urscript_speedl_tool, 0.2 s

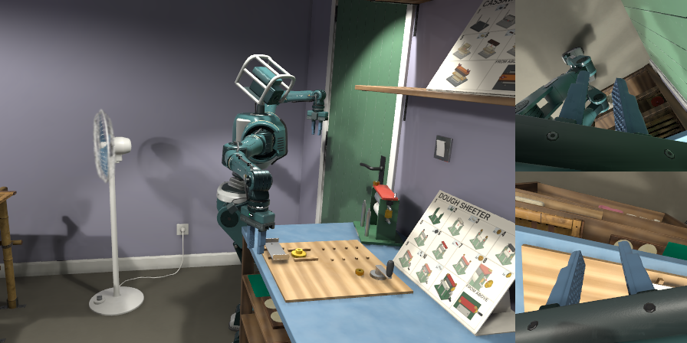R 14 513 1179, -2 100 -1, -61 0 79, 38. L 342 312 2330, 0 100 0, 82 1 -57, 27. Base. Camera 630, 1 23 97, 100 -4 0

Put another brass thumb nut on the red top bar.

speedl(in_tool([0.000, 0.000, 0.000, 0.00, 0.00, 0.00]), a=5) # right
rq_move(166) # right
speedl(in_tool([0.000, 0.000, 0.000, 0.00, 0.00, 0.00]), a=5) # left
rq_move(194) # left
set_base([0.018, 0.002, 0.04])
